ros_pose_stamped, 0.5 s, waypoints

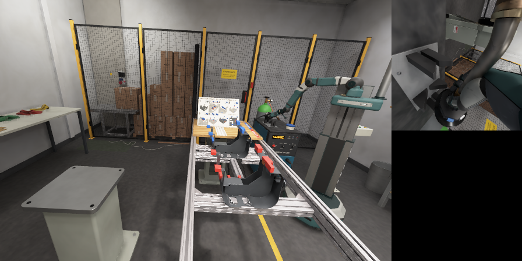R -109 -679 28, -71 -50 -50, 66 -71 -23, 22, tips 18 32 124, 22 61 126, 4 77 129. Base. Camera 1999 167 517, -64 -69 -34, -74 67 5
pose: {position: {x: -0.1088, y: -0.6793, z: 0.0276}, orientation: {x: 0.782, y: 0.371, z: -0.494, w: 0.085}}
gripper: {position: 0.0222}
thumb: {thumb_x: 0.0178, thumb_y: 0.0317, thumb_z: 0.1240}
index: {index_x: 0.0225, index_y: 0.0608, index_z: 0.1264}
middle: {middle_x: 0.0045, middle_y: 0.0770, middle_z: 0.1288}
base: {forward: 0.0000, left: 0.0000, turn_left: 0.000}

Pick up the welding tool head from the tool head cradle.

pose: {position: {x: -0.1176, y: -0.6770, z: 0.0558}, orientation: {x: 0.764, y: 0.358, z: -0.527, w: 0.104}}
gripper: {position: 0.0143}
thumb: {thumb_x: 0.0154, thumb_y: 0.0314, thumb_z: 0.1247}
index: {index_x: 0.0212, index_y: 0.0622, index_z: 0.1257}
middle: {middle_x: 0.0039, middle_y: 0.0626, middle_z: 0.1256}
base: {forward: 0.0001, left: 0.0000, turn_left: 0.000}
